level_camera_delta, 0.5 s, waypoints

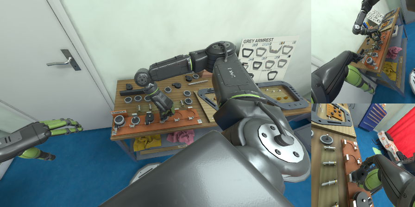R 48 469 312, 1 100 -1, 87 -1 -50, 39, tips 15 19 124, 24 72 125, 6 74 125, -10 43 56, -22 42 51. L -304 357 111, 20 95 23, -61 31 -73, 96, tips 15 12 123, 21 -106 124, 4 -106 125, -13 -107 122, -28 -104 102. Base. Head -30 52. Camera 553, 0 79 61, 100 0 0

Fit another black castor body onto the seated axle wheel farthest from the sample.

R503516500500499500486t502531491i499485496m500485495r500500500l500500500 L500500500500500500500 B500500500
